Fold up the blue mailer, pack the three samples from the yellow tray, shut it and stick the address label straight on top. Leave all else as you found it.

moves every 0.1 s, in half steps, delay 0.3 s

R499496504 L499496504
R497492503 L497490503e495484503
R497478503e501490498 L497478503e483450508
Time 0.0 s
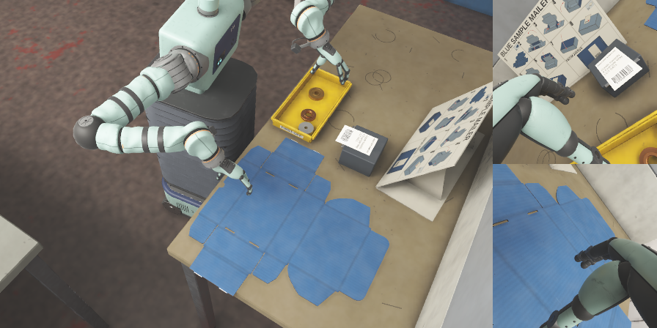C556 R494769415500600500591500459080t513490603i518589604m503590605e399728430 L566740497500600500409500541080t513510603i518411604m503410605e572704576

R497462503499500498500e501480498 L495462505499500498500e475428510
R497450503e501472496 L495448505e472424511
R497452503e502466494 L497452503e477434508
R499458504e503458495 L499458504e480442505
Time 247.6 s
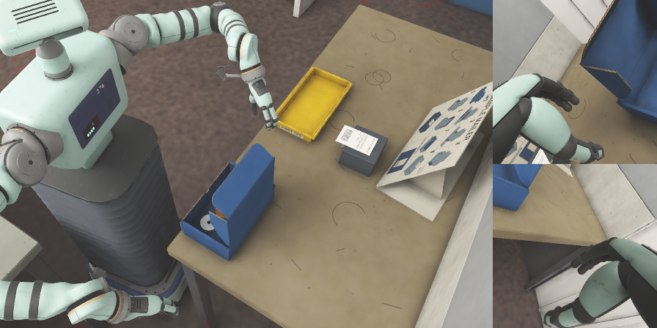C556 R452757321508600501599492513061t513502605i518576606m504577605e357691314 L514732446505600492444510582057t513495604i518426605m503425605e481717537

R528506543517472484500t500503500i500496500 L460458454518502511500m500501500
R527506545517472484500m500495500 L463460459516502510500t500499500
R527506546514470485500t500503500i500496500 L466464458514502510500
R531506546514470485500t500503500i500496500m500497500 L468468450510502509500
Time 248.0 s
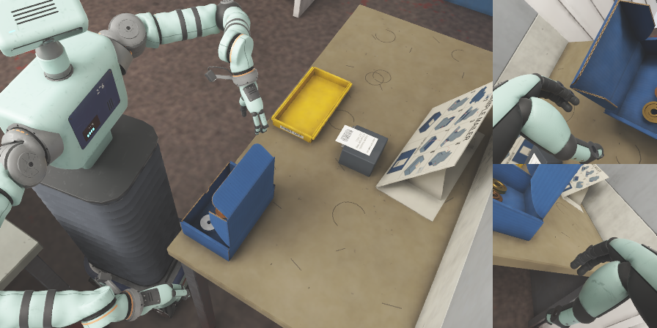C556 R459759330517597516592479533056t513505605i518574606m504573605e360701313 L505724436497600505445494583056t513495604i518426605m503426605e489706525

R538512543516470486500t499503500 L476478444507502506500
R546520543516470488500t500503500 L482486437e508492430
R563530542514470493500t500501500i500501500m500501500 L486492436
R578538540513472499500t500498500i500503500m500502500 L490496437500500500500
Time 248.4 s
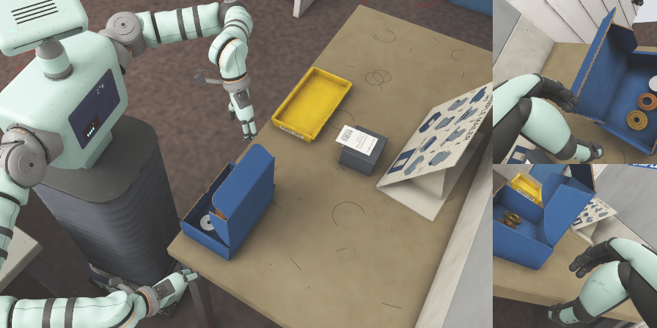C556 R466761340522592532580464549048t513508605i518569606m504569605e367716313 L498717425490598515447482583055t513494604i518427605m503427605e493695510

R584542541512472501500e628572557 L492496438
R586544542512472501500t500497500i500503500m500502500e634568579 L492498438
R581542546510476503500e635546590 L496500439
R574538557506480502500e628520594 L500502438
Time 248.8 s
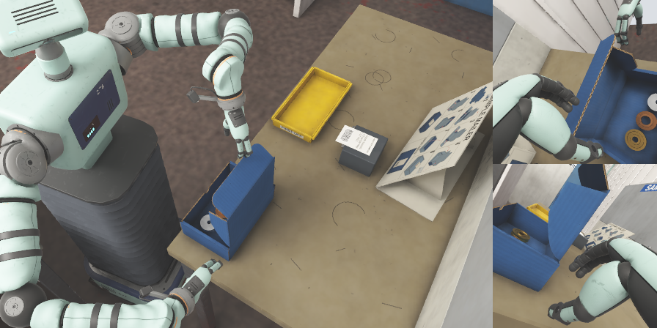C556 R481769349516587547565455561048t513509605i518570606m504570605e386732318 L496716410489598517447480582055t513494604i518427605m503427605e494692495

R559530574502488501500e593508579 L506508438
R547520589499496502500 L512512441
R541514594 L515526452
R537510586 L514536464
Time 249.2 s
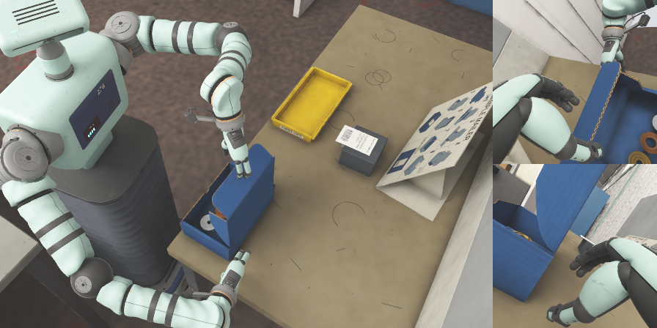C556 R499779360506582557554449567052t513507605i518572606m504571605e415743337 L496717396489598517447480582055t513494604i518427605m503427605e492692480

R523504554 L509524482
R507500520
hold
hold
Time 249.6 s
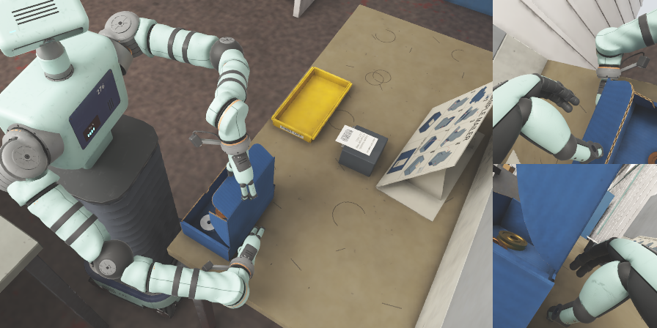C556 R507782377505582557553450568052t513507605i518572606m504571605e425745348 L498722386489598517447480582055t513494604i518427605m503427605e489695469

hold
hold
R496496501
R496494499
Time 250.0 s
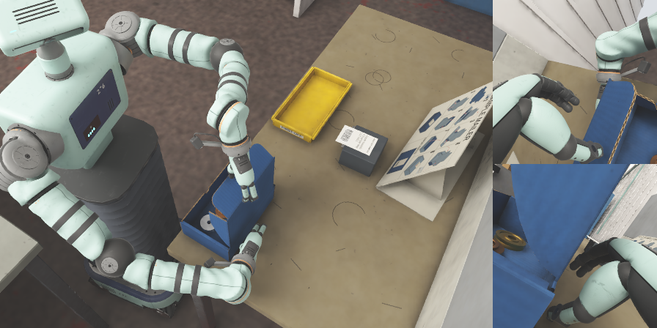C556 R508783380505583556554450568052t513507605i518572606m504571605e425745349 L499724385490598516447481583055t513494604i518427605m503427605e489696469

hold
hold
hold
R492496506 L492514506498500499500
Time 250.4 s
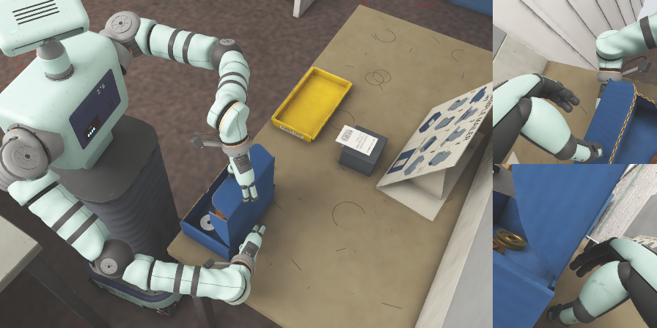C556 R508782379505583556554450568052t513507605i518572606m504571605e425745349 L499724385490598516447481583055t513494604i518427605m503427605e489696469

R485496510 L485528510495500497500
R482496512 L476528519493500496500
R485496510 L469524523493500496500t500501500
R490496508 L469522523486500490500
L472524521477500486500
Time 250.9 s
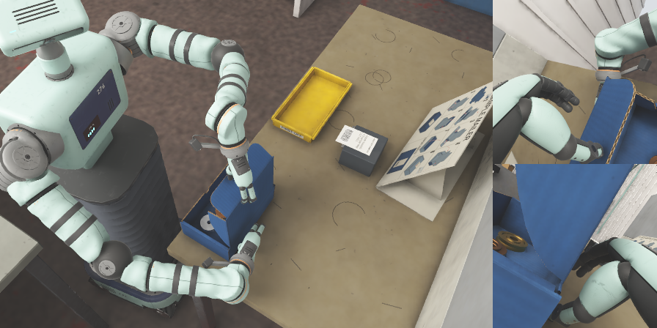C556 R506782380505583556554450568052t513507605i518572606m504571605e423746348 L498727386491599514447483583055t513494604i518427605m503427605e490699471

L478526519473500485500
L484526514475500485500
L484534512489500493500
L482544512503500503500
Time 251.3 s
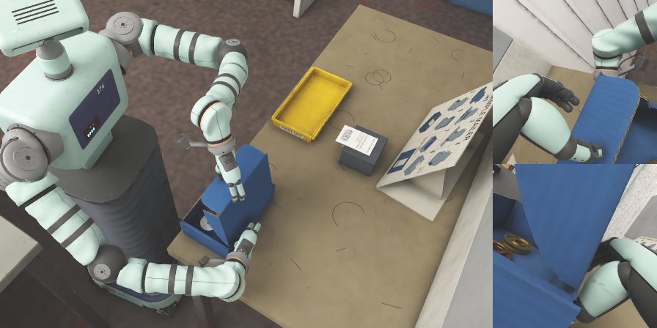C556 R504782381505583556554450568052t513507605i518572606m504571605e421748347 L492733390498600503446497584055t513495604i518427605m503427605e492706480

L480546511t499500500
Rt500500499 L477548515500500500500e493542511
L475548518489500493500t499499500
L474548520481500487500
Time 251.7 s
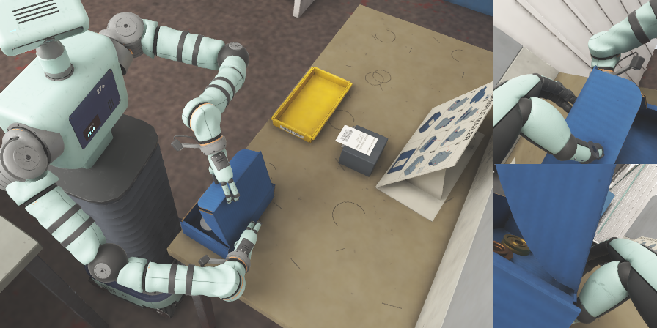C556 R505782381505583556554450568052t513507605i518572606m504571605e421748347 L489739392504600493446508584055t513495604i518427605m503427605e493713485

L478550519476500483500t500497500
Rt500500501 L484548514475500485500t500497501
L492532508486500490500t499496501
Rt502500501 Lt498494501
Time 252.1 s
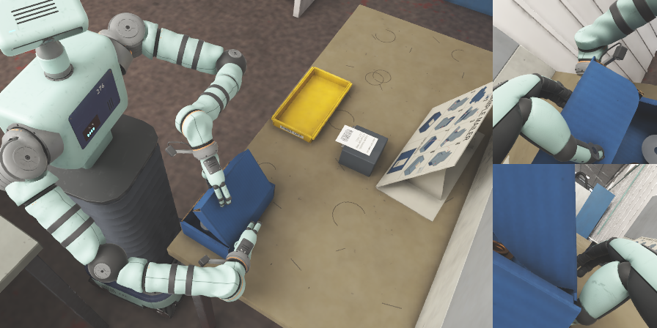C556 R504782381505582556554450568052t512507604i518572606m504571605e421748347 L483750396508599487446515583057t513496604i518427605m503427605e491724490

Lt499492500i500503500m500502500
Lt499490500i500505500
Rt503500500
Rt503498500i500501500m500502500 L502502499497500497500
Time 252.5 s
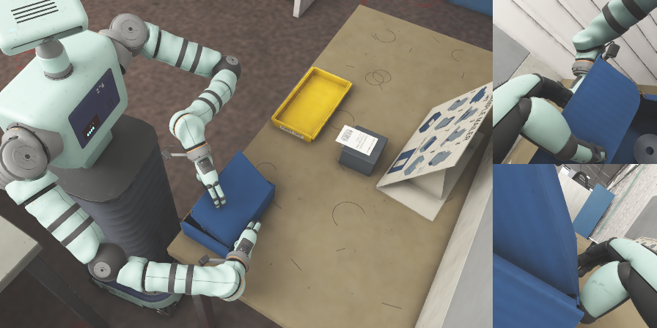C556 R504782381505583556554450568052t511506605i518572606m504571605e421748347 L481757397515596477448528581059t514499605i518427605m503427605e488734496

L499516502491500494500
Rt503496500i500503500m500503500 L495532505486500490500i500503500
L492540508483500487500
Rt504494500i500504500m500503500 L489540510483500487500i500502500
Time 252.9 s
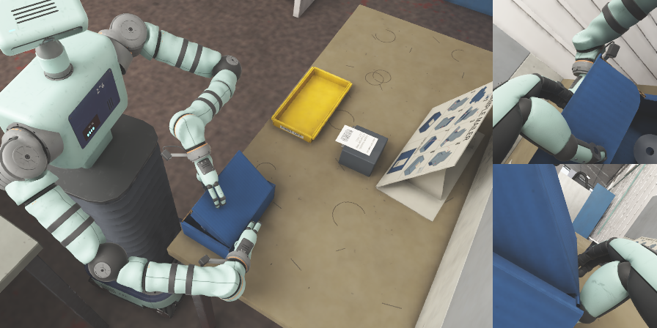C556 R505782381505583556554450568053t512507605i518572606m504572605e421747347 L481757397515596476448528581057t514498604i518428605m503428605e487734496

Ri501504500 L485536510488500491500
Rt504494499i501504499 L482530512
Rt504495499i500501499 L488518507t499493500i500504500m500501500
Rt504495499i500499500 Lm500503500
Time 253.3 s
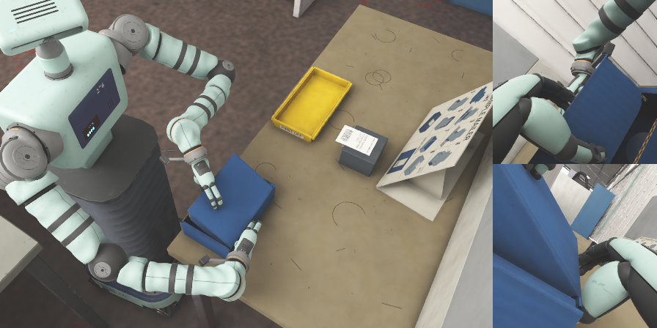C556 R505782381505583556554450568057t511505605i517575606m504575605e421747347 L479764399522591465451542576058t514498604i518428605m503429605e482744502

L498502501
Lt498495500m501503500
Li500504500m501502500
Rt503498500 L499498502t499497500i500503500
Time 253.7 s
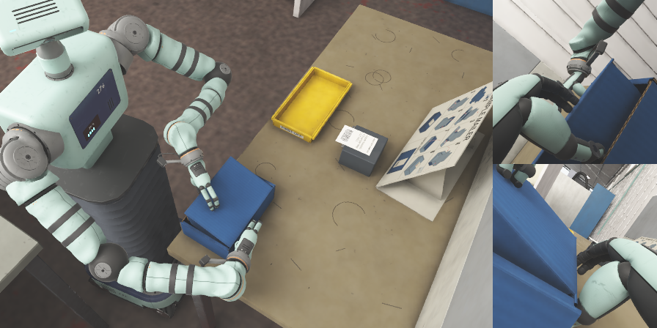C556 R505782381505583556554450568062t513502604i518577605m504576605e421748347 L476768400524590462452545575056t514496605i518426605m503427605e479748504

L493486504t500499500i500501500m500501500
Rt502499501 L489474511500500500500t500501500i500499500m499500500
L488474528496500499500t500501500i500499500m499498500e505490522
Rt501500500 L493482544495500497500t500502500i500498500m500497500
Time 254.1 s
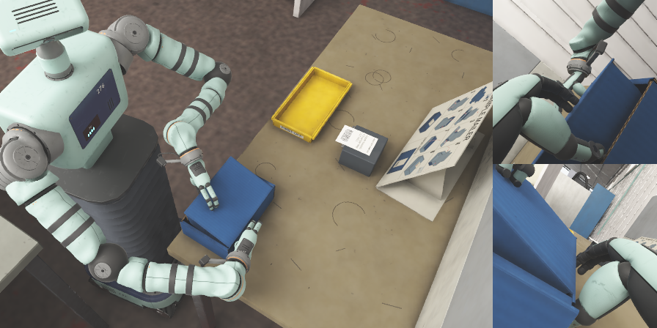C556 R505782381505583556554450568063t514500604i518576605m504576605e421748347 L476767401524590463451544575057t514496604i518426605m504427605e479748505

Rt501501500 L497490551493502494500t499501500i500497500m500497500
Rt500501500 L501498550493502494500i500498500
L500514533m500499500
Rt500501500 L497526512t499500500
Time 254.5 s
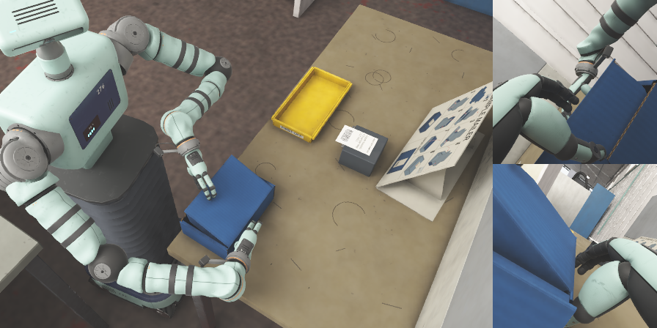C556 R505782381505583556554450568063t514500605i518576605m504576605e421748347 L474763406525588461452547574059t515497604i518425605m503426605e479747510

Rt500502500 L495530503500500500500
L493530502i500502501m501500500e490510508
Rt500502500 L493530504e490508506
L493532504e488512505
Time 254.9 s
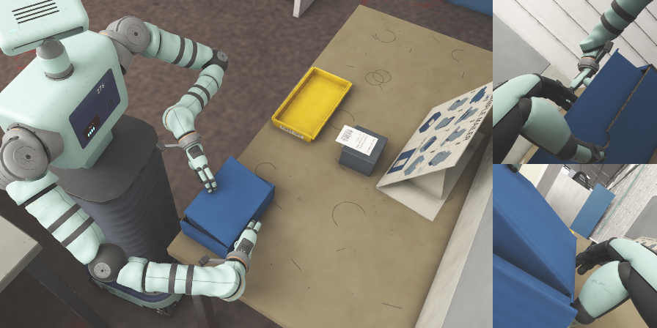C556 R505782381505583556554450568063t513500605i518576605m504576605e421748347 L474766413527586457454550573062t514498604i518422605m503424605e476747519

L493532502i500502500e489512503
R498498501t499500500 L496528501
L496516501
L498504501
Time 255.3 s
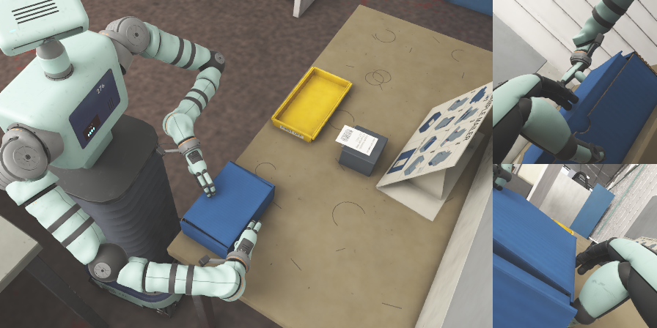C556 R505782381505583556554450568061t513502605i518576605m504576605e421748347 L473773414527586457454550573062t513498604i518423606m504423605e474750521

hold
hold
R491478463498502499500 L498460514m500502501
R484460427498504499500t500502500i500498500m500498500 L502424530500500500500t499498500i500503500m500503500
R472452426494514500500t500507500i500496500 L527426538497504497500t500495500m500501500e527434545
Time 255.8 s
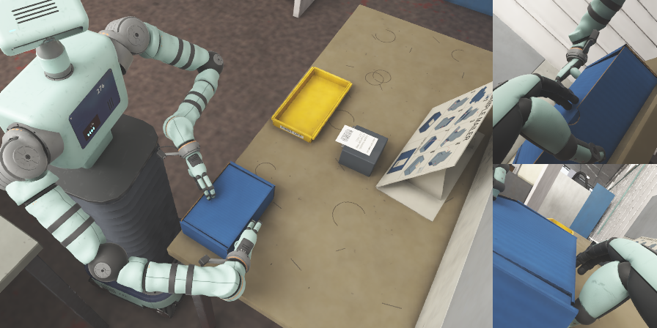C556 R505782381505583556554450568061t513502604i518576605m504576605e421748347 L473777414527586457454550573062t513498604i518424605m504423605e472752521

R462452440487524501500t500502500i500499500e427492431 L556448546493506496500t500487500i500507500m500503500e522416566
R456454455485530500500t500505500i500497500m500498500e419490433 L572466550493506496500t500499500i500501500m500501500
R456456463485530500500t501516499i500489500m500493500 L579474552493508496500t500489500i500508500m500506500
R458458464485530500500t500503500i500496500m500496500 L584478551491508495500t500502500i500501500m500502500
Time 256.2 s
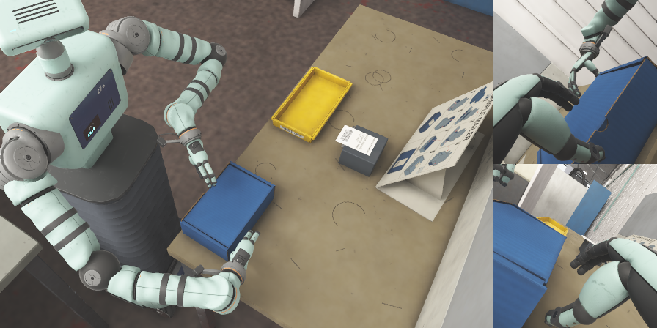C556 R502776369508584553558452566058t513504605i518575605m504575605e415746339 L476766419527586456455551573058t513496604i518426605m504425605e475744527

R458460464485530500500t500510499i500493499m500495499 L584480551491506495500t500496500i500503500
R458460464486530498500t500496500i500501500m500498500 L582480551491506495500t501486498i500509499m500505499
R458460464486530498500t500499500i500498500m500498500 L580480548491508495500t500498500i500503500m500505500
R458460464485530500500t500501500i500499500 L580480548491508495500m500505500
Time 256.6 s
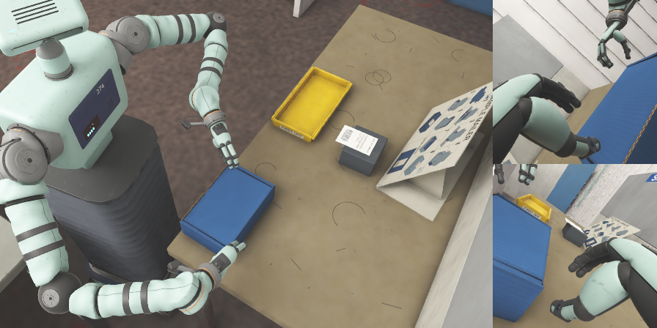C556 R493767359518590540572460557041t513515604i518567606m504570605e397742326 L493760430527582450461557572044t513487605i518432605m504429605e475727542

R458458464485530500500t500509499i500494499m500498500 L580480548491508495500t500499500i500503500m500501500
R460458464485530500500t500502500i500497500m500496500 L582480551493508496500t500501500i500501500m500503500
R463462469485528500500t500510498i500493499m500495499 L576482547493506496500
R476476481492516500500t500497500i500501500m500497500 L544488528
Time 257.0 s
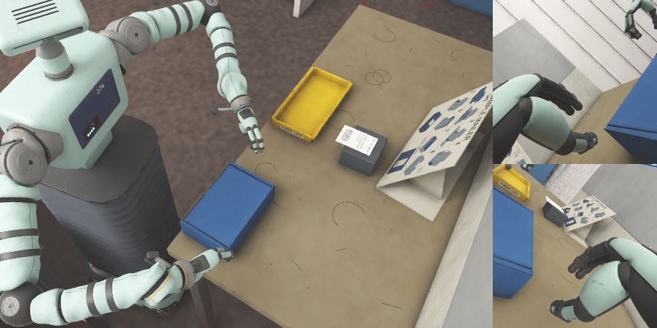C556 R484759351527594523584466542040t513514604i518566605m504568605e382733317 L511756440526578443467563570036t513483605i518436605m504433605e471720550

L514494510
Rt500494501i500503501 L500496500
hold
hold
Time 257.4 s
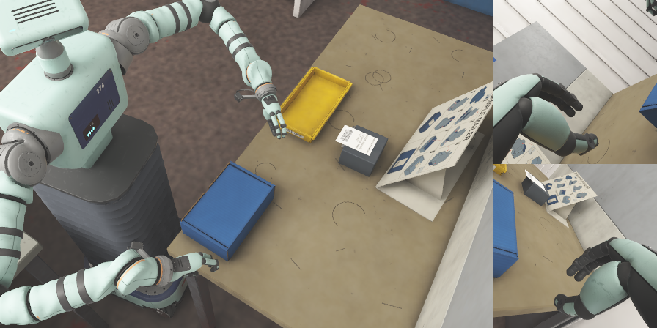C556 R477752344530595509590469529027t513521603i518560605m504563605e373723314 L526753449525574438472567569034t513484604i518437605m504436605e470718551

hold
L496496499
hold
hold
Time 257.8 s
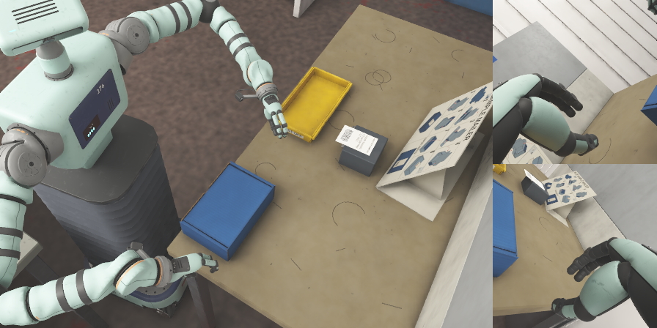C556 R477752344530595509591469529035t513516604i518563606m504563605e373723314 L527752449525574438471567569035t513484604i518437605m504436605e470718551

hold
Lt500501500i500498500m500501500
Lt500507501i499492501m500508497
Lt499516501i497483501m500521483
Lt500522499i496478499m501526466
Lt500520498i496482497m501518466
